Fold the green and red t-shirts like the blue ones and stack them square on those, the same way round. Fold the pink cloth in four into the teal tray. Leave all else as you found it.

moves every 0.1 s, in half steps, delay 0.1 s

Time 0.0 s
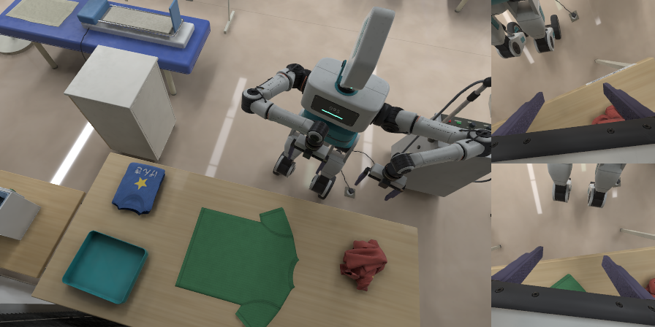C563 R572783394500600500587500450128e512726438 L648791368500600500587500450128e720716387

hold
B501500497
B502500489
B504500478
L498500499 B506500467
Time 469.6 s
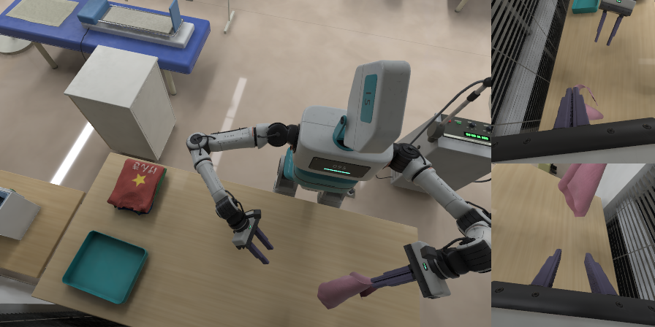C563 R530774293560566454466468411051e460741392 L599718267445581480490517598002e686711309

R510508497498506489500 L481498499500476500500
R510508497498504489500 L481498499500476500500
R508508495497504486500 L483498500500474500500
R507508494497506486500 L483498500499474502500
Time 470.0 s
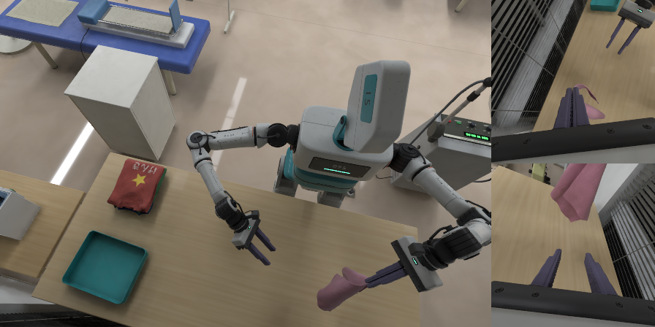C563 R532775292564559450460470413051e460741395 L595718266450581470471517594002e684709309

R508508497499506487500 L483496500499474502500
R510508497499504487500 L483498500500474500500
R508508495498504489500 L483500500500476500500
R508508495498506489500 L483498500500476500500
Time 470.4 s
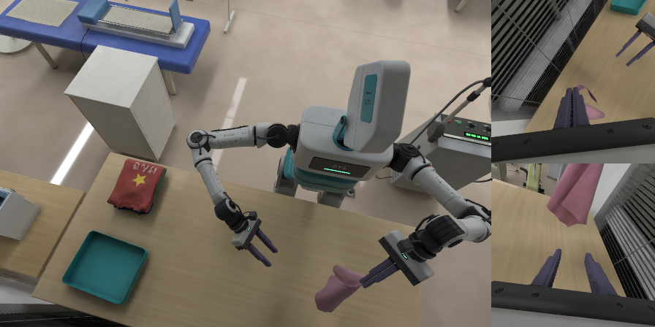C563 R534777291567551447454473415051e460742396 L591718266456581460453517587002e680705309

R510506495497504486500 L483498500500474500500
R508506497497504486500 L483498500500474500500
R507508494499506487500 L484498502500476500500
R508508495499506487500 L485498501500474500500
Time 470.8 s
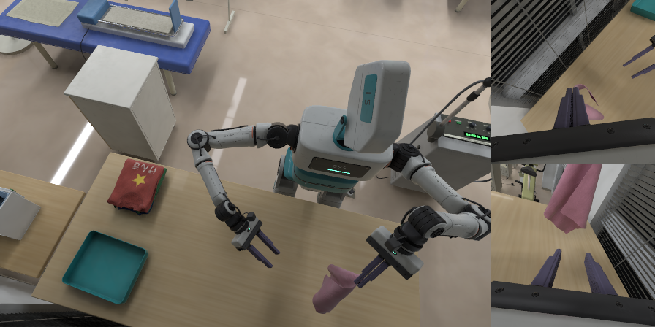C563 R536779290570544443448476418051e460744397 L587717266464581453438517576002e674701308

R508508497497504486500 L485496501500474500500
R506508496496504488500 L482498502500474500500
R507508494498506489500 L482498502500476500500
R508506495499506487500 L485498501500476500500
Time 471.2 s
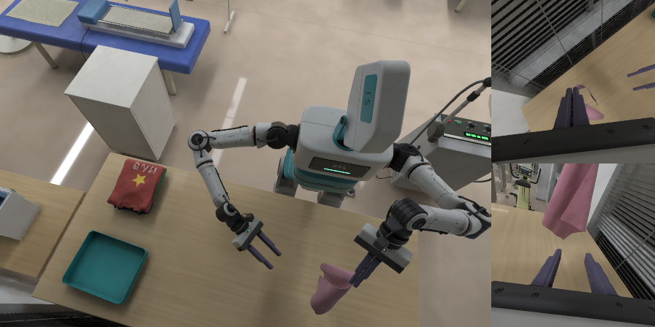C563 R538781288572535439442481421051e460747398 L583717267476581446423517561002e666696309

R508506497499504487500 L484498502500474500500
R506508496499504487500 L484498502498474499500
R508508495496506488500 L484498502498474499500
R508508495496506488500 L486498503500476500500
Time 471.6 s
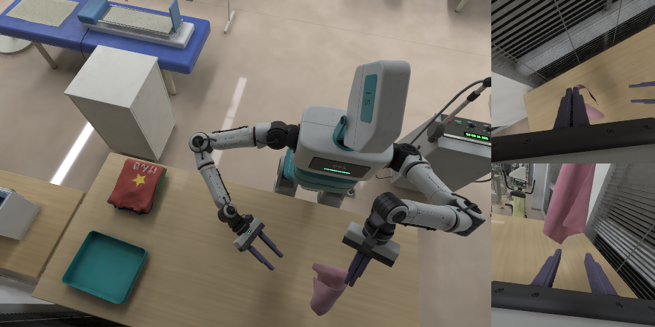C563 R539782287572528437438485423051e462751398 L580717267485581443414518547002e657692310

R508506497499504487500 L486498503500476500500e458478514
R506508496499504487500 L484498502500474500500e460472521
R506508496497506486500 L484496502500474500500e458468525
R506508496499506487500 L483498504500476500500e458468527
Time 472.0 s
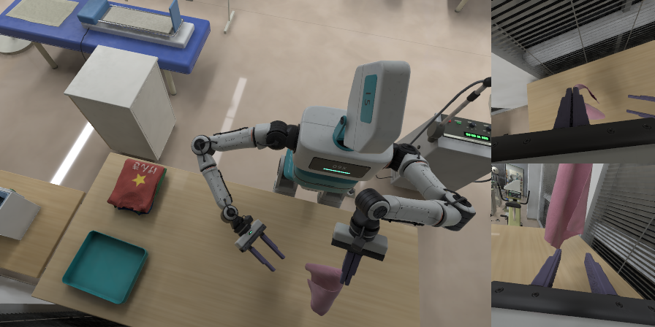C563 R541784287572519434434490425051e464758400 L577716268497581441406518530002e648687314

R508508495498504489500 L483498504499476502500e458472527
R507506494496504488500 L484498502499474502500e455482523
R506506496497506486500 L484498502500474500500e449484526
R506508496499506487500 L485498505500476500500e451484528
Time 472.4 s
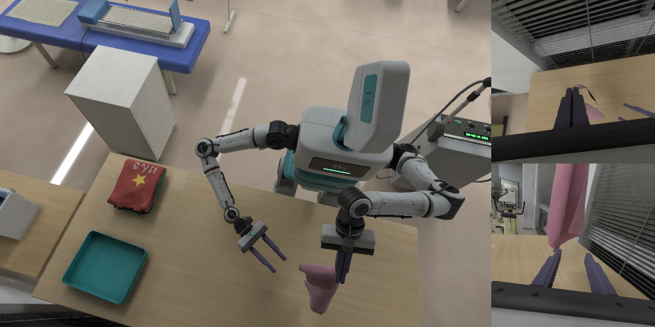C563 R542785285571511431431495428051e467766401 L573716268507581442402517511002e638682320

R505506498499504491500 L488498504498480499500e460492521
R503504497498504493500 L492498503498486499500e472498513
hold
hold
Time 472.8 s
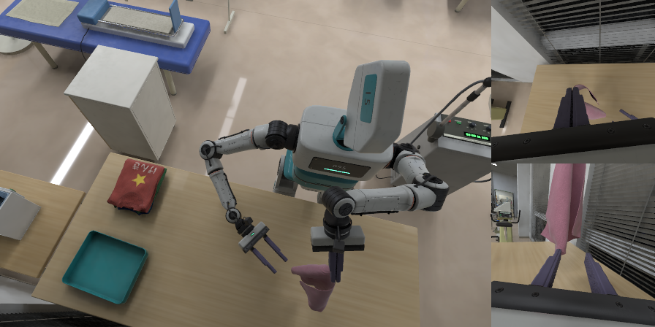C563 R543787285570505428428500430051e470771403 L571716269516581443402518498002e631681323

hold
hold
L498500499
L498500499500498500500
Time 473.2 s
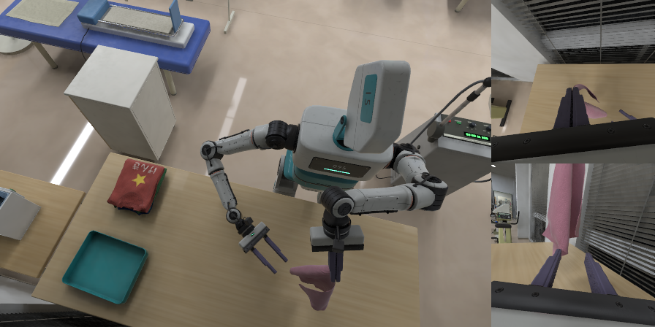C563 R543787285569505428428500430051e470770403 L571715269515581443402518498002e631681323

L500500500
R502498501
hold
hold
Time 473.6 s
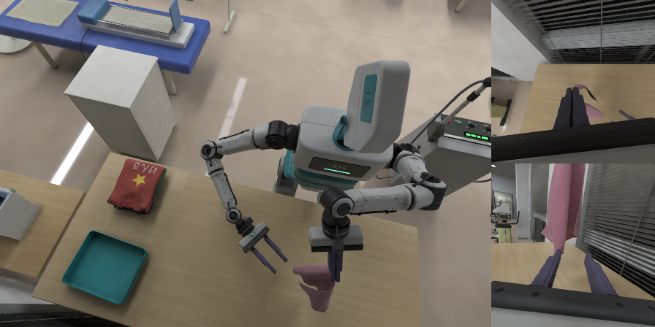C563 R543786285569505428428500430051e470770402 L571716269516581443402518497002e631681323

hold
hold
hold
hold
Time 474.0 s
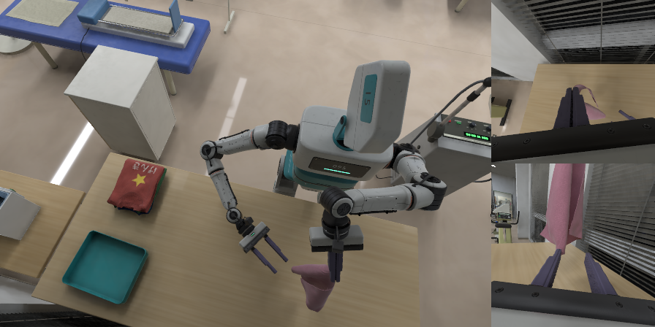C563 R543786285569505428428500430051e470770402 L571715269516581443402518497002e631681323

hold
hold
hold
hold
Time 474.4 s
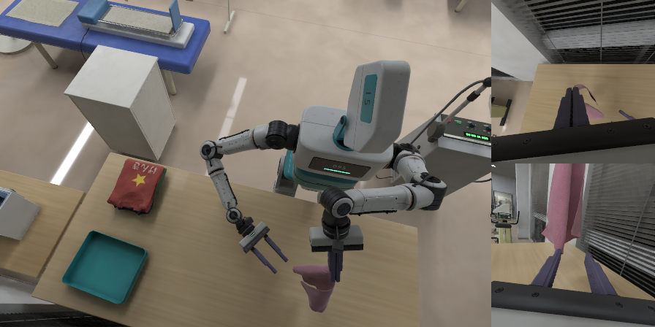C563 R543786285569505428428500430051e470770402 L571715269516581443402518497002e631681323

hold
hold
hold
hold
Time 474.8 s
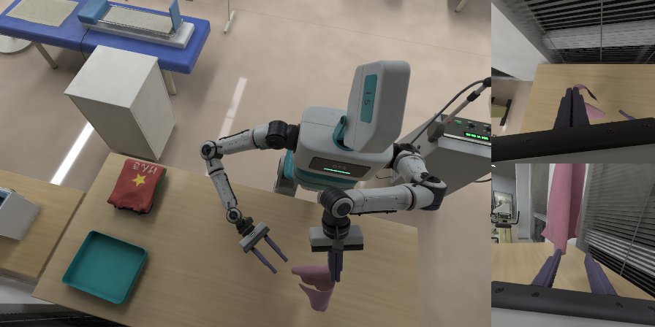C563 R543786285569505428428500430051e470770402 L571715269516581443402518497002e631681323

hold
hold
hold
hold
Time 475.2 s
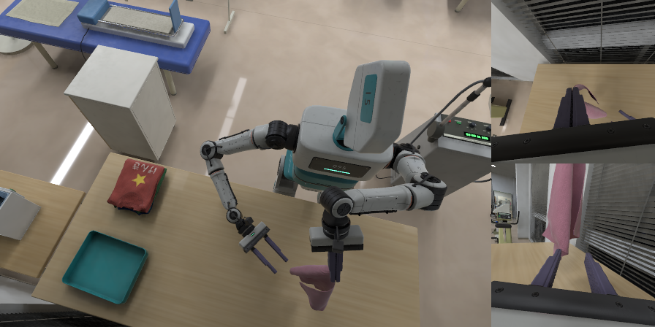C563 R543786285569505428428500430051e470770402 L571715269516581443402518497002e631681323

hold
hold
hold
hold
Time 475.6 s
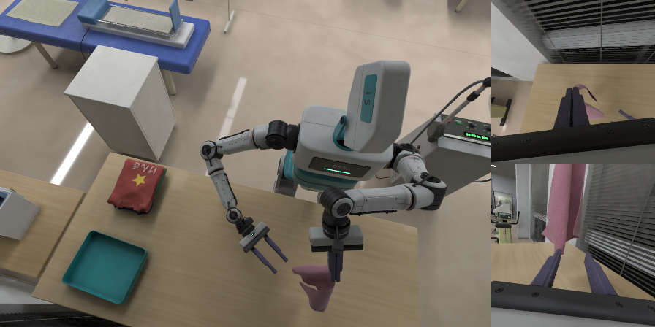C563 R543786285569505428428500430051e470770402 L571715269516581443402518497002e631681323

hold
hold
hold
hold
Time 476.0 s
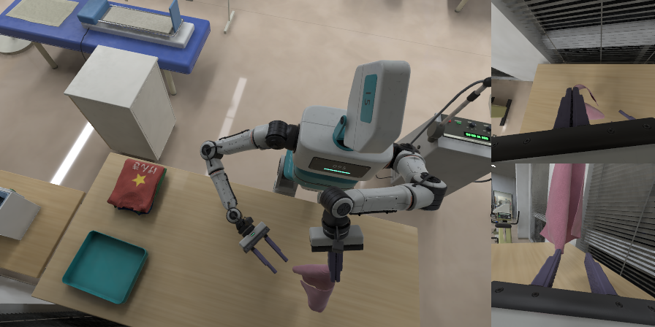C563 R543786285569505428428500430051e470770402 L571715269516581443402518497002e631681323

hold
hold
hold
hold
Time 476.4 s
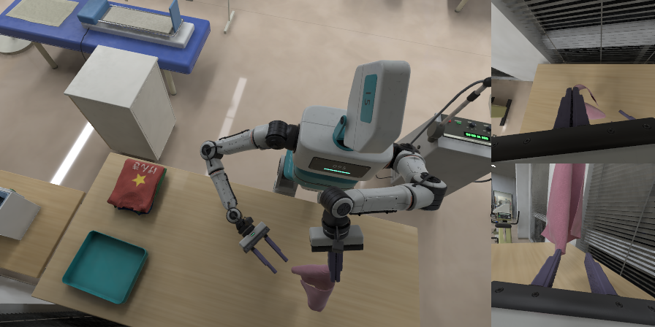C563 R543786285569505428428500430051e470770402 L571715269516581443402518497002e631681323

hold
hold
hold
hold
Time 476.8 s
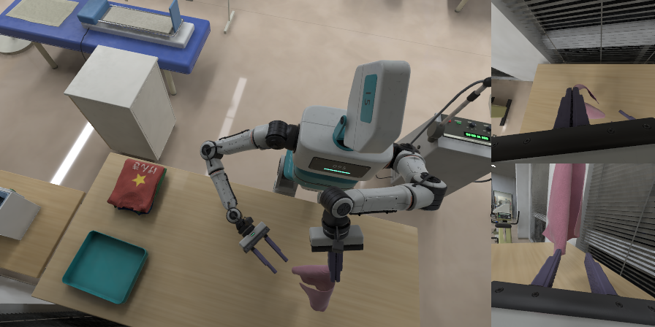C563 R543786285569505428428500430051e470770402 L571715269516581443402518497002e631681323

hold
hold
hold
hold
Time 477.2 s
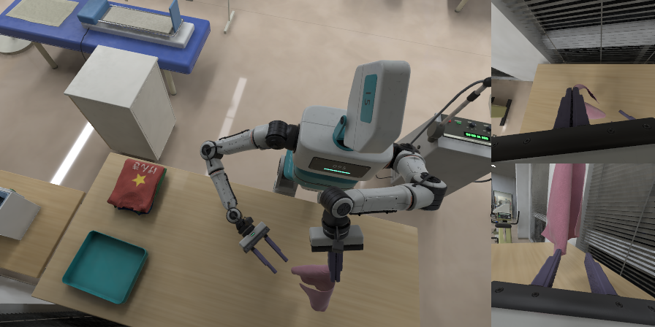C563 R543786285569505428428500430051e470770402 L571715269516581443402518497002e631681323

hold
hold
hold
hold
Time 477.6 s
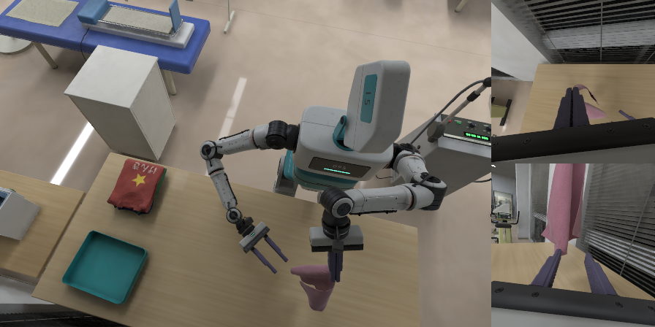C563 R543786285569505428428500430051e470770402 L571715269516581443402518497002e631681323

hold
hold
hold
hold
